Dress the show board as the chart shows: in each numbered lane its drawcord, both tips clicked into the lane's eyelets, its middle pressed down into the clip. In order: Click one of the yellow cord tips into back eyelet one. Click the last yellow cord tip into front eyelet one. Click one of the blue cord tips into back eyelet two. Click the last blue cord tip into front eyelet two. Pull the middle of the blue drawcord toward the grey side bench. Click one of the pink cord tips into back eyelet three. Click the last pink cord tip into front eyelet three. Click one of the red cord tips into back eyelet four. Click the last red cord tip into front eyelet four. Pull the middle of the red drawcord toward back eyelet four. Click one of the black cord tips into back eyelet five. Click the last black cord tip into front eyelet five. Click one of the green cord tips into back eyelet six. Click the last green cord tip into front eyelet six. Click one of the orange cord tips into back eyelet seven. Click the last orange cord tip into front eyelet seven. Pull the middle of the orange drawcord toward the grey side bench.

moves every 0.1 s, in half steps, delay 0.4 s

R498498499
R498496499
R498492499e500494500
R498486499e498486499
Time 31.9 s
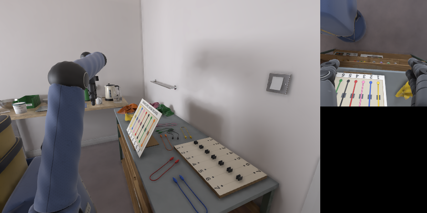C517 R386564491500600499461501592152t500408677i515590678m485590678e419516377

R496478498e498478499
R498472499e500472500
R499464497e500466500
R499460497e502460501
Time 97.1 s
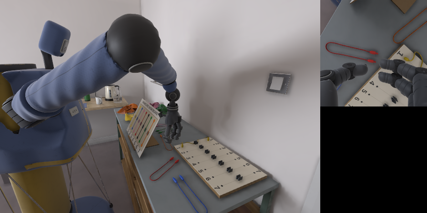C517 R514611435501600500558500582022t500477659i515521660m485521660e481492336

hold
R497498503500500500500
hold
R498498501t500498500i500503500m500503500
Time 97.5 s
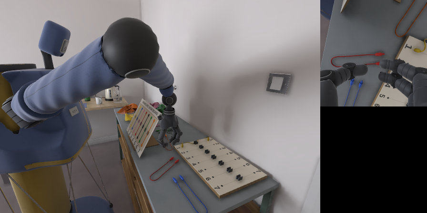C517 R510616431501600500577500564022t500477659i515521660m485521660e481495332

R498510500500496500500t500496500i500504500m500504500
R498526501500492500500i500504500
R498548501500488500500
R498564501500484500500e517536506
R498570501500482500500
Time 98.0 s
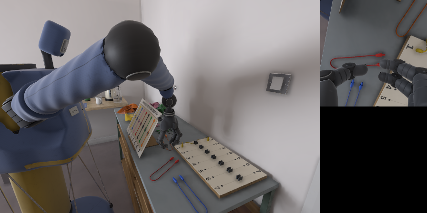C517 R509618431500600500577500564023t500476659i515522660m485522660e481496332

R498568501500484500500
R496556501500490498500
R498540501500494498500
R499526498
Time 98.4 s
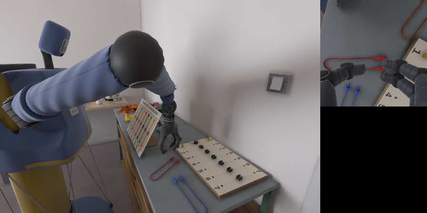C517 R509627431500600500571500570030t500473659i515525660m485525660e484502333

R501518494500502500500e502512499
R507510481500506500500
R514502466500508498500
R517498453500510498500
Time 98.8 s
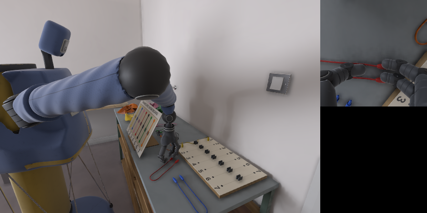C517 R509640431500600500565500576030t500473659i515526660m485525660e487509335

R520498449500510500500
R520498451500510500500e480504462
R519498453500510500500
R518496459498510500500
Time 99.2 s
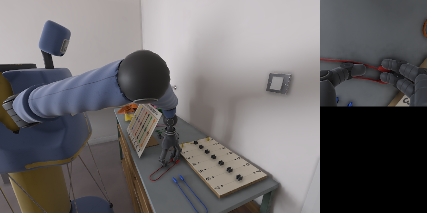C517 R511643427500600500568500574030t500473659i515525660m485525660e486511332

R514496468
R506498483500504500500
R501498494
hold
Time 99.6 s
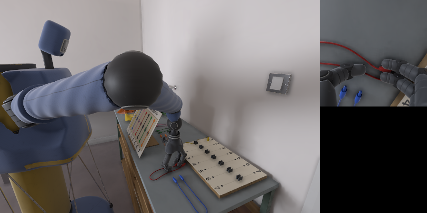C517 R516643417500600500573500569030t500473659i515525660m485525660e482511323

hold
hold
hold
R498480501t500504500i500498500m500498500
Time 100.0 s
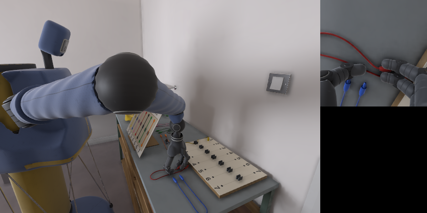C517 R518642412500600501575500566030t500473659i515525660m485526660e480512320

R498460501i500499500m500499500
R498436501t500504498i500498499m500498499e486466497
R498424501t500502499e482458496
R499420498498502500500t500499500i500499500m500499500e480462489
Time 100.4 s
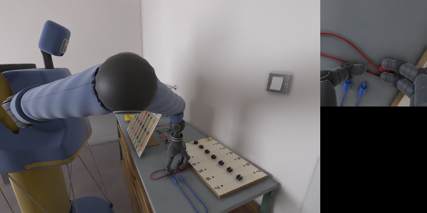C517 R518643412500600500575500566030t500473659i515525660m485526660e480512320

R497430487498506500500t500499500i500499500m500499500e479472485
R498450467500514502500t500501500i500499500m500499500e472482471
R500470449500520502500i500499500m500499500
R499494436500526500500t500500501i500500501
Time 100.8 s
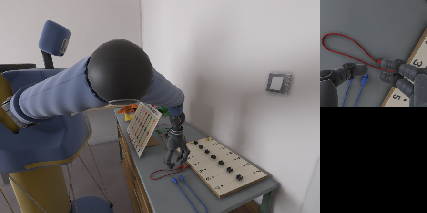C517 R518631412500600501575499566024t500477658i515524659m485524659e477505319

R499510428500530500500t500501500i500499500m500499500
R498520423500530500500t500499500i500500501m500500501e464528444
R499520428498528500500t500502499i500498499m500499500e466524451
R499514444498524500500t500499500i500499500m500499500e474520463
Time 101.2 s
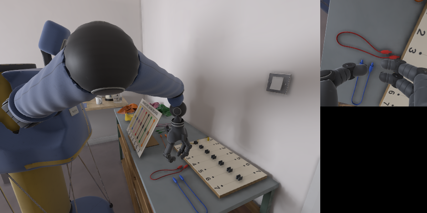C517 R518621405500600500581500559023t500477658i515523659m485523659e471501313

R498508465498516500500t500499501m500499500
R498502483500508500500t500499501
hold
hold
